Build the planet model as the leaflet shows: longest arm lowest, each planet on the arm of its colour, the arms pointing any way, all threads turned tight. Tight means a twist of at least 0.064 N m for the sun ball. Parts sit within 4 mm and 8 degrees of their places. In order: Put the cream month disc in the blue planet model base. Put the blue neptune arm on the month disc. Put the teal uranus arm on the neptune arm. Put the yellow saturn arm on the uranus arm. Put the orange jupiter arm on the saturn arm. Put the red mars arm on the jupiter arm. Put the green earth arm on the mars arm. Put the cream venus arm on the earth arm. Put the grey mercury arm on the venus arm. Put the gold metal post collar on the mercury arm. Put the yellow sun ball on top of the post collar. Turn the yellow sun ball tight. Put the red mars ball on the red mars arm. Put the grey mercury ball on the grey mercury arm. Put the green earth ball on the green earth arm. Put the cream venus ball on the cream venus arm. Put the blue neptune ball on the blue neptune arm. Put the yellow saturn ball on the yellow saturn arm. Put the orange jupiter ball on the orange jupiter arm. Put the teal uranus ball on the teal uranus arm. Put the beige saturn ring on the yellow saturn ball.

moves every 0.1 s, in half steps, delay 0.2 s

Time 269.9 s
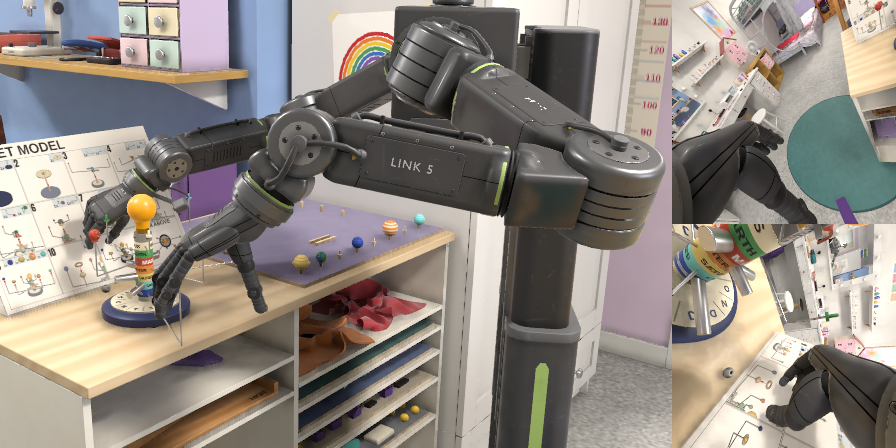C516 R392610596458584534437500423016t512519604i513559605m505537562r492534555l482533550e486558638 L467578444500600500600500504081t513510603i518411604m503410605r489410602l476412586e565543436

R511544488
R508532491
R505518496
hold
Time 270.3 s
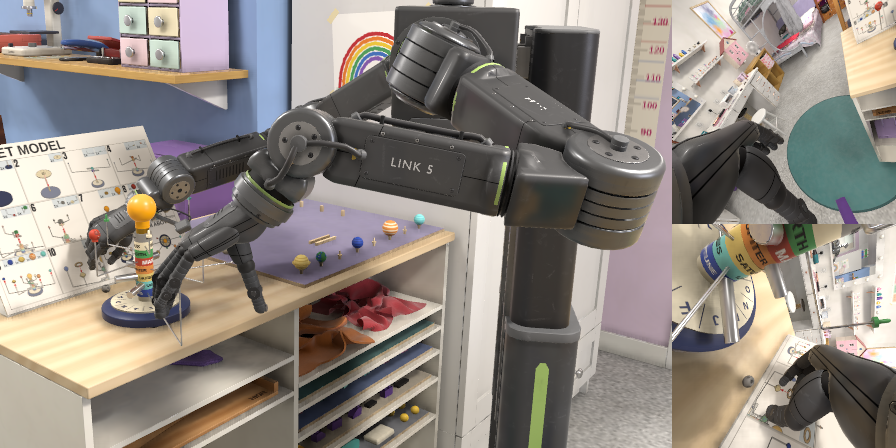C516 R393620593458584534437500423016t512519604i513559605m505537562r492534555l482533550e487563633 L467578444500600500600500503081t513510603i518411604m503410605r489410602l476412586e565543436

R503502500
hold
hold
hold
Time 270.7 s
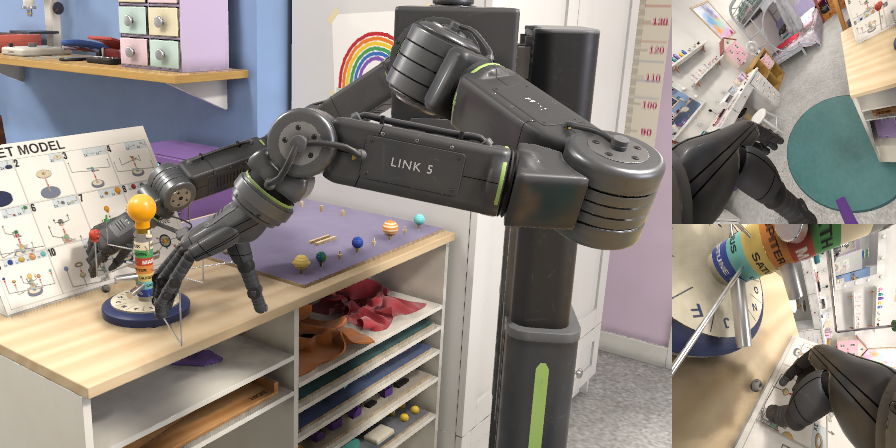C516 R393621593458584534437500422016t512519604i513559605m505537562r492534555l482533550e487564633 L467578444500600500600500503081t513510603i518411604m503410605r489410602l476412586e565543436

hold
R503498503
R503496503
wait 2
R504498502
hold
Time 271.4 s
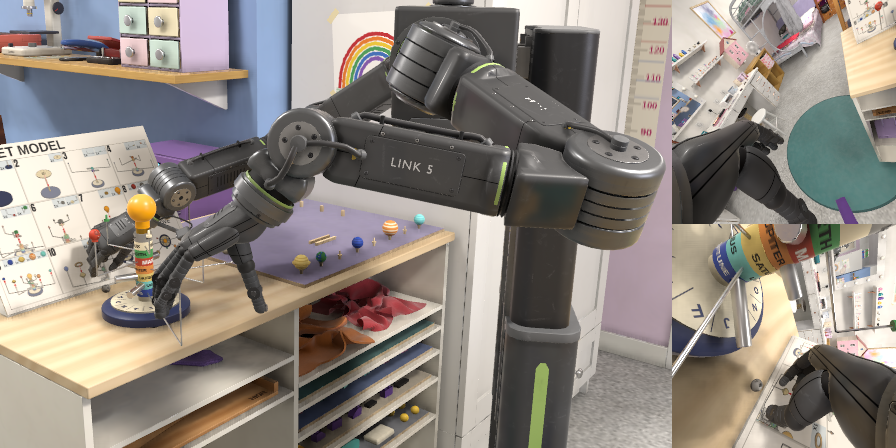C516 R393621593458584534437500423016t512519604i513559605m505537562r492534555l482533550e487564633 L467578444500600500600500503081t513510603i518411604m503410605r489410602l476412586e565543436

hold
R504506499
R505516496
R505524493
R505528493
R506526495
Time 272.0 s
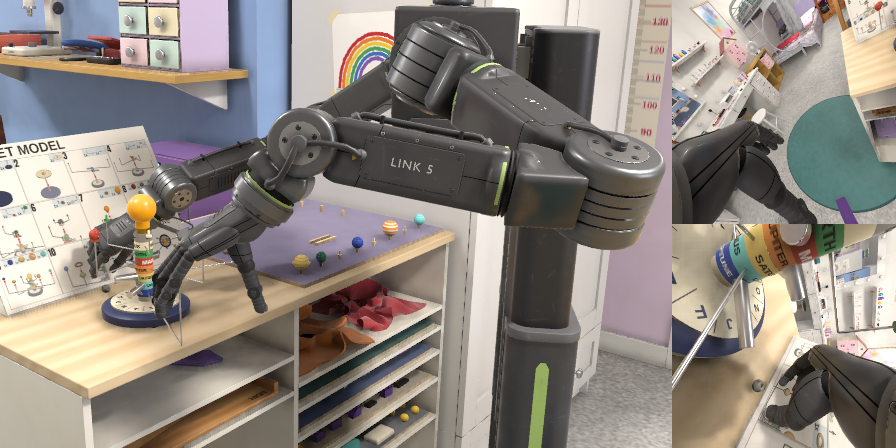C516 R394622593458584534437500422016t512519604i513559605m505537562r492534555l482533550e487564633 L467578444500600500600500503081t513510603i518411604m503410605r489410602l476412586e565543436

R506524498t500504500i499498500
R504520499t500506500i499495500
R504516499i500495500
Rt500505500i500494500
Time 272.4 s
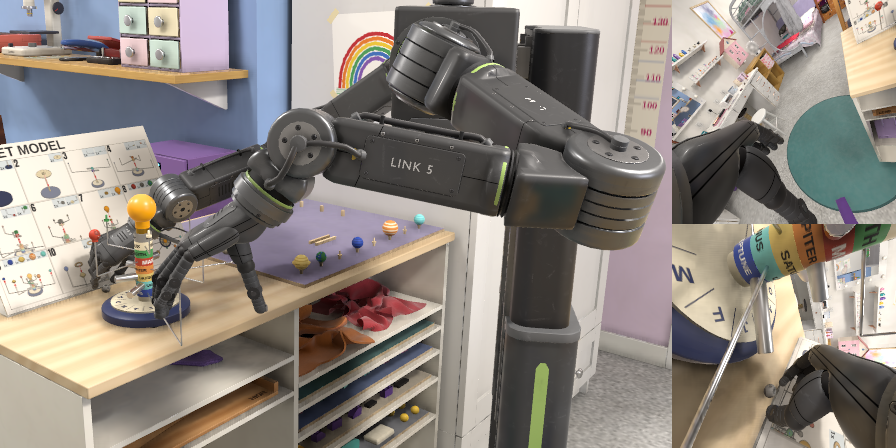C516 R394627592458584535437500422016t512520604i513559605m505537562r492534555l482533550e488566630 L467578444500600500600500503081t513510603i518411604m503410605r489410602l476412586e565543436

R503504500t500504500i500494500
Rt500504500i500495500
Rt500505500i501493500
Rt501503499i501495498
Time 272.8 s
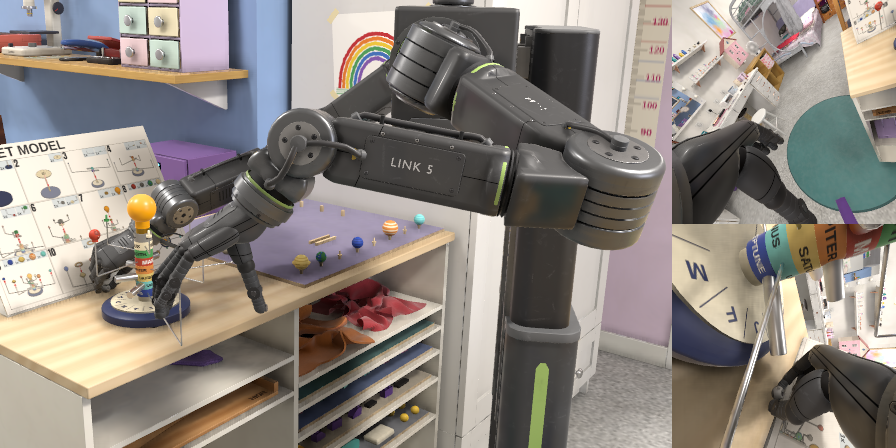C516 R394629591458584534437500422006t512526605i513553606m505537562r492534555l482533550e488567629 L467578444500600500600500503081t513510603i518411604m503410605r489410602l476412586e565543436

Rt501507498i502490497m500500498r500500499l500500499
Rt501511496i502487495m500500497r500500497l500500498
Rt501512496
Rt501513496i502487496m500500497l501500498
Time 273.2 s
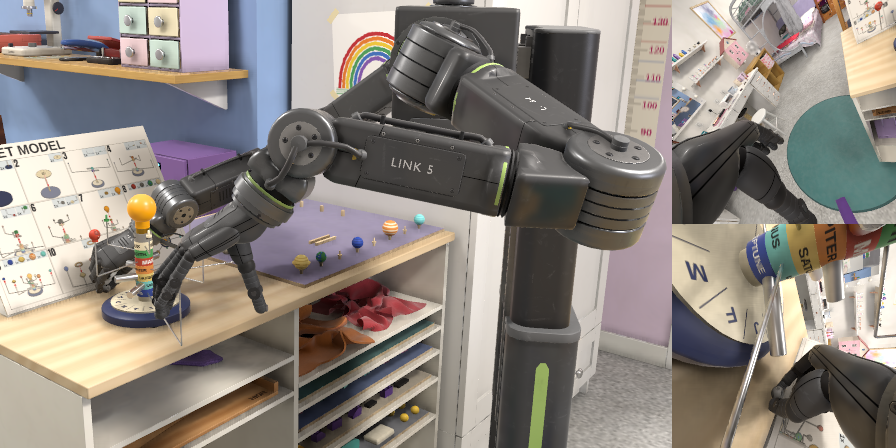C516 R394629591458584534437500422004t512527605i513551606m505537562r492534555l482533550e488567629 L467578444500600500600500503081t513510603i518411604m503410605r489410602l476412586e564543436

Rr500500498l501500498
R501494504m500500497r500500498
R500484506r500500498l500500498
R496470508
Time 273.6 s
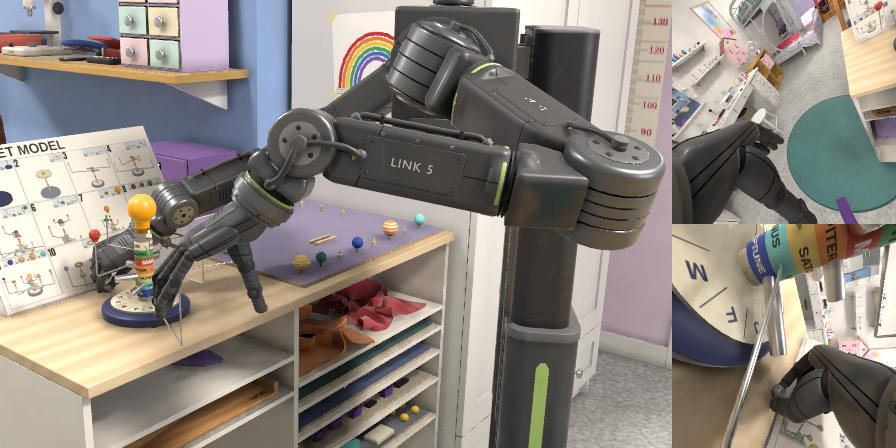C516 R394629591458584534437500422002t512529604i513550606m505537558r492534552l483533547e488567629 L467578444500600500600500503081t513510603i518411604m503410605r489410602l476412586e564543436

R495460509m500500498r500500498l500500498
R495452512t501508498i501491497m500500498r500500498e490474522
R493446516t500502499i500497499m500500498r500501498l500501499
R491440518t501503499i501497499m500500498
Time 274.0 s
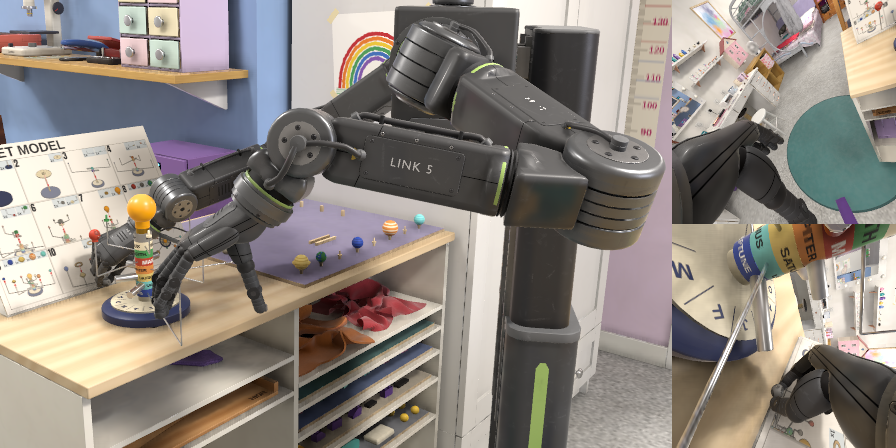C516 R394625592458584534437500423000t513534603i514544604m505537556r492534550l482533545e488565631 L467578444500600500600500503081t513510603i518411604m503410605r489410602l476412586e564543436

R493438519t500500501i500500501m500499508r500500507l500499506
R496452514l500499506
Rt500501501i500499501m500500507
R501488504t500503501i500498500
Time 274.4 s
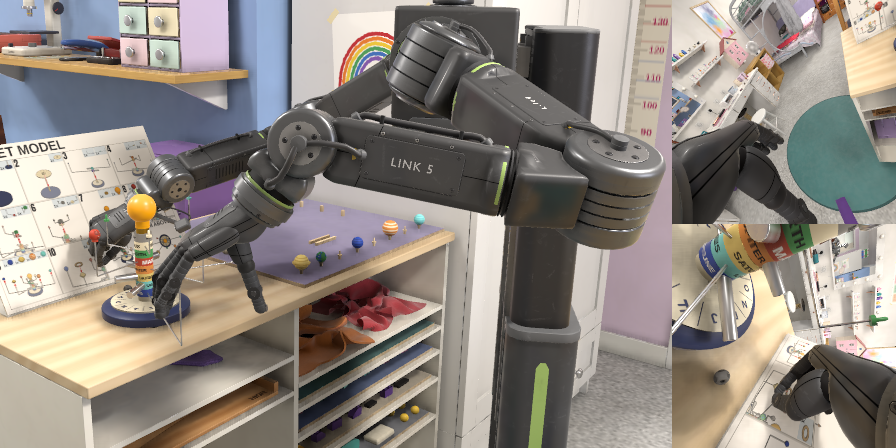C516 R392616595458584534437500423000t513534603i514544604m505537555r492534550l482534545e486561635 L467578444500600500600500503081t513510603i518411604m503410605r489410602l476412586e565543436

Rt500502500
R501498502t501506498i501493498m500500499r500500499
Rt501508497i502491497m500500497r500500497l500500498
Rt500505498i501494498
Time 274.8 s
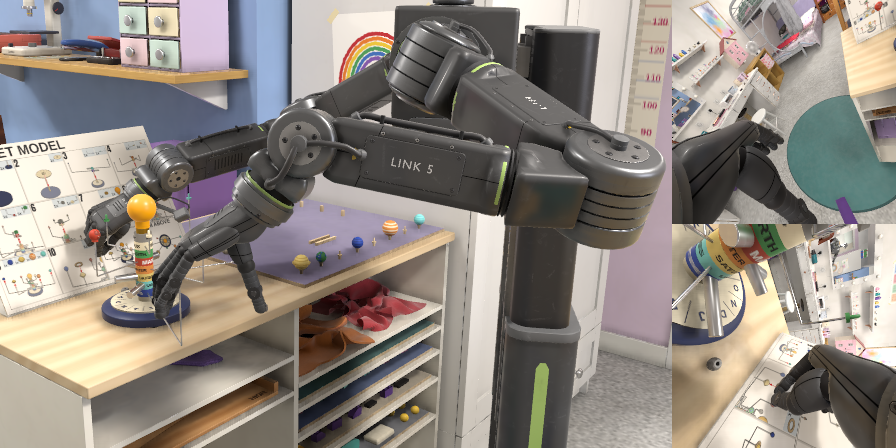C516 R392613595458584534437500423000t512534605i514544606m505536562r492534556l482533550e486559637 L467578444500600500600500503081t513510603i518411604m503410605r489410602l476412586e565543436

R504498502499502498500
R507498499496506495500t500499500i499502500m500500501r499500500
R510498499492512491500t500491500i498511500m500500502r500500502l500500501
R513498497487518488500t500486500i498516500m500500503r500500502
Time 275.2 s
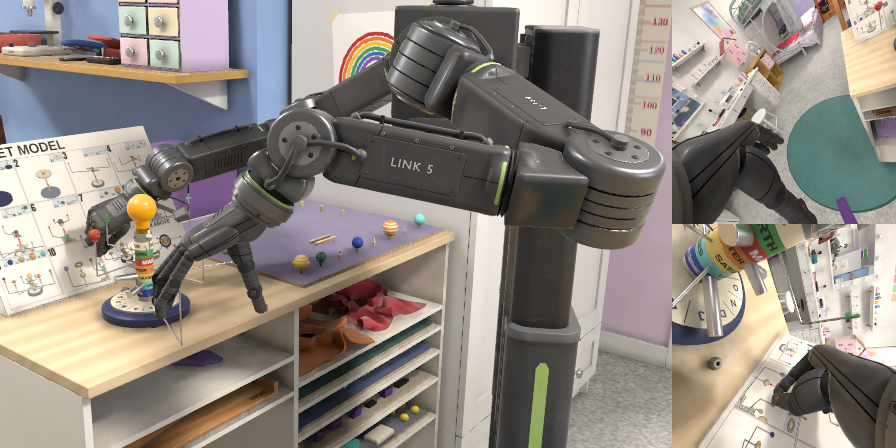C516 R392613595458584534437500423000t512534604i514543605m505536560r492534553l482533548e486559637 L467578444500600500600500503081t513510603i518411604m503410605r489410602l476412586e565543436

R514496498483522483500i499513500
R516496500480524483500r500500501l500500501
R516498500479526481500
R516500500479526481500
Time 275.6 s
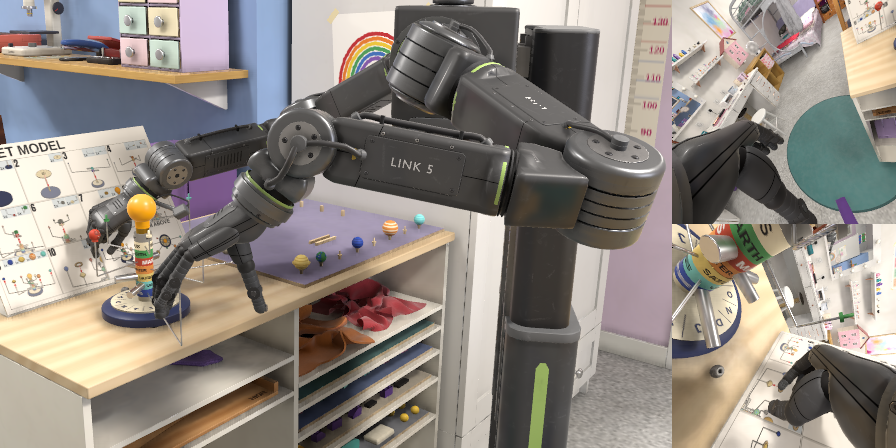C516 R394613595466588532430500428011t512523604i513556605m505536562r492534555l482533549e486560636 L467578444500600500600500503081t513510603i518411604m503410605r489410602l476412586e565543436

R514502498477526482500
R516504497477526482500
R516506497476526484500
R516506497476526484500
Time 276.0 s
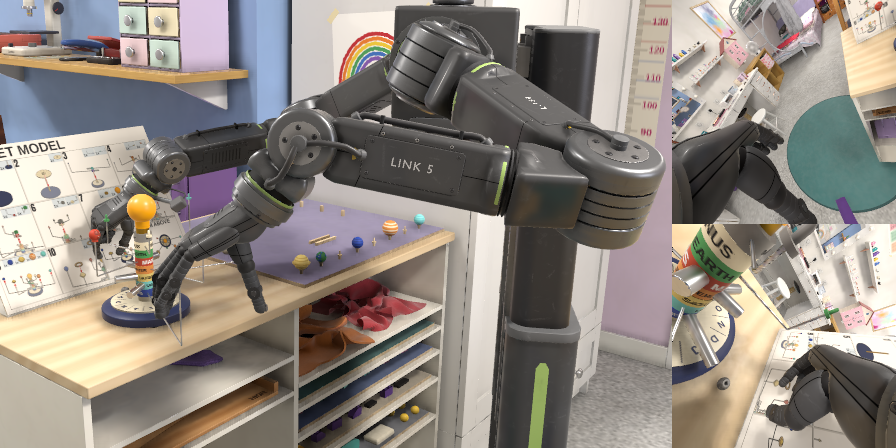C516 R396613594480595525421499439015t512520604i513558605m505536563r492534555l482533550e486560636 L467578444500600500600500503081t513510603i518411604m503410605r489410602l476412586e565543436

R517508499474526485500
R517508499473526486500
R516510500474526488500
R514512501474526488500
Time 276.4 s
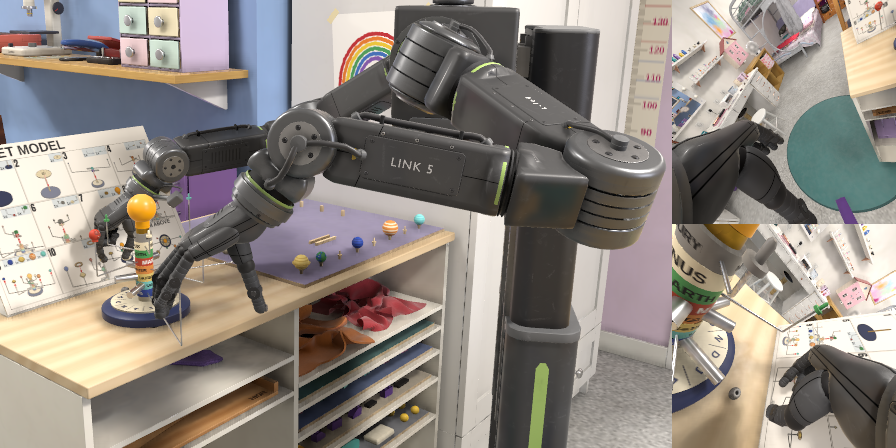C516 R399615593492599514412500452015t512520604i513558606m505536563r492534555l482533550e487562635 L467578444500600500600500503081t513510603i518411604m503410605r489410602l476412586e565543436

R513512503473526489500
R513516503473526489500
R513520503474524491500
R508524504479518494500
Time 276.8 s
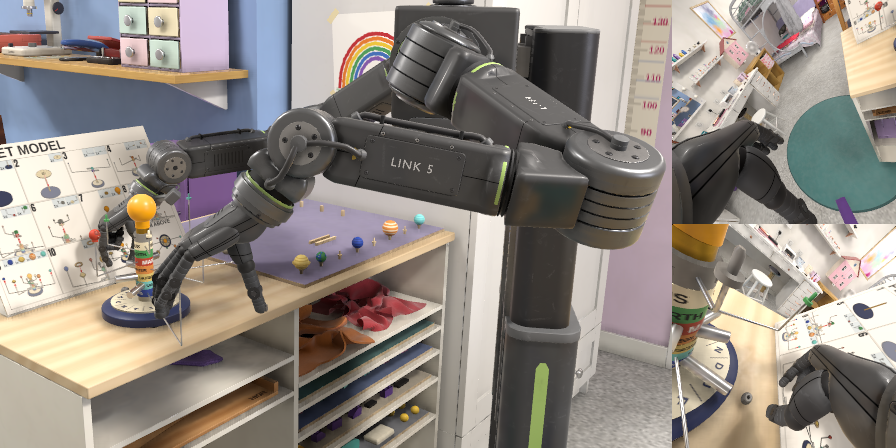C516 R401617593500600500406500465015t512520604i513558606m505536563r492534555l482533550e489564636 L467578444500600500600500503081t513510603i518411604m503410605r489410602l476412586e565543436

R505522503485514497500
R504514502
hold
R503502500
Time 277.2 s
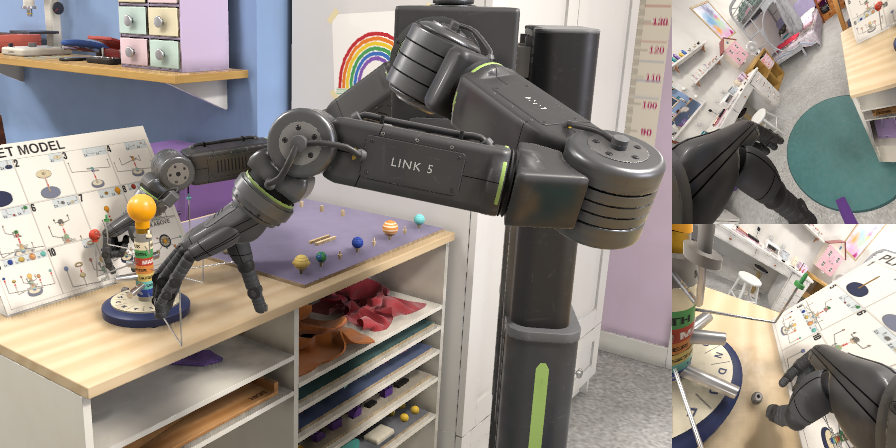C516 R403620592503599487403500476015t512520604i513558606m505536563r492534555l482533550e491567635 L467578444500600500600500503081t513510603i518411604m503410605r489410602l476412586e565543436

hold
hold
R503506497
R505514493499500498500
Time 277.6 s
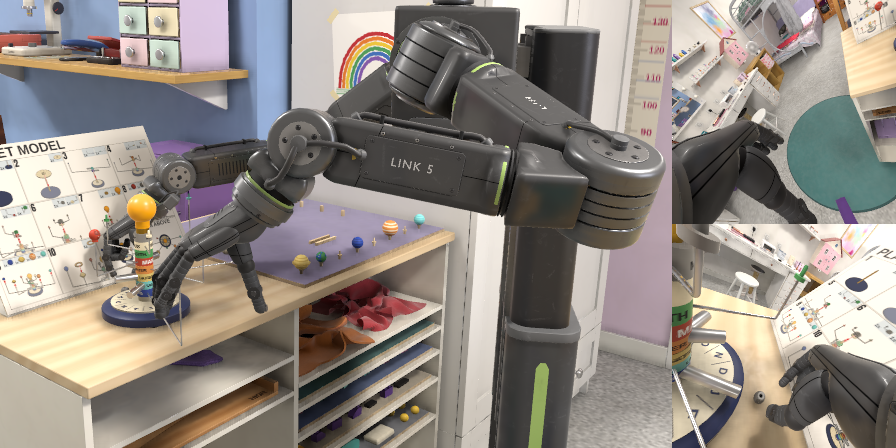C516 R403621592503599485402500478015t512520604i513558606m505536563r492534555l482533550e492567635 L467578444500600500600500503081t513510603i518411604m503410605r489410602l476412586e565543436

R507522489
R507526486
R507526489
R505522493
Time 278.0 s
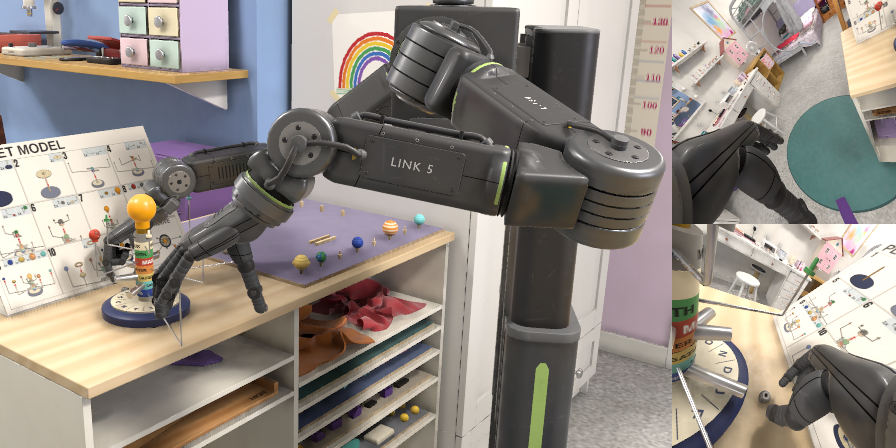C516 R403624591504599485402500478015t512520604i513558605m505536563r492534555l482533550e492568634 L467578444500600500600500503081t513510603i518411604m503410605r489410602l476412586e565543436

R505518496
R503516497
hold
hold
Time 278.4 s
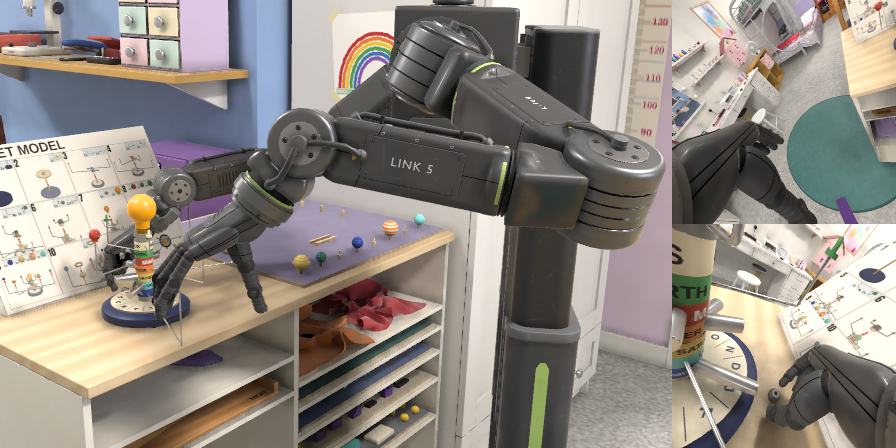C516 R404628589504599484402500478015t512520604i513558605m505536563r492534555l482533550e492569632 L467578444500600500600500503081t513510603i518411604m503410605r489410602l476412586e565543436

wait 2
Rt501503500i500497500
Rt500506500i500494500
hold
Rt500505500i500494500
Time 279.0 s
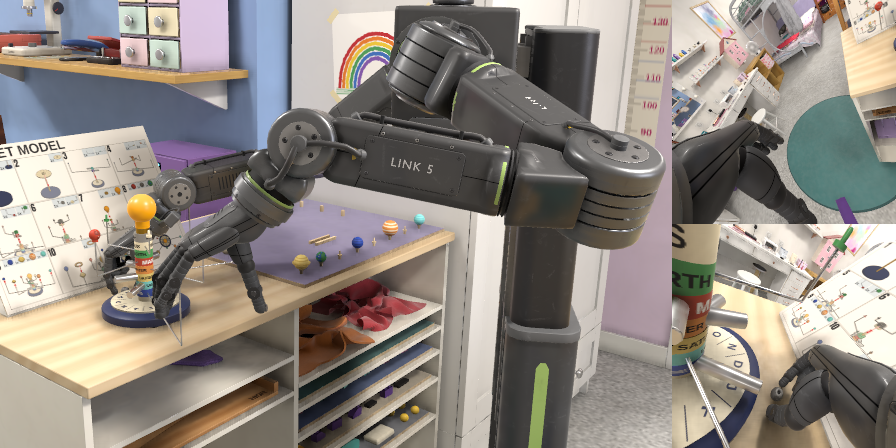C516 R404629589504599485402500478014t512520604i513558606m505536563r492534555l482533550e492570631 L467578444500600500600500503081t513510603i518411604m503410605r489410602l476412586e565543436

Rt500504500i500494500
Rt500504500i501494500
Ri501496498m500500499
Rt500507498i501493497m500500497r500500498l501500498
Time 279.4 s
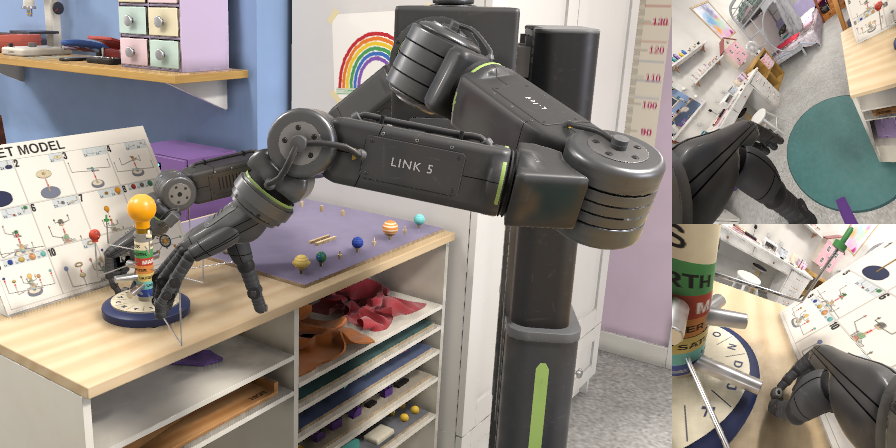C516 R404629589504599485402500478006t513526605i513552606m505536563r492534555l482533550e492570631 L467578444500600500600500503081t513510603i518411604m503410605r489410602l476412586e565543436

Rt501507497
Rt501510497i501491498m500500497r500500497
Rm500500497l500500498
Rr500500498
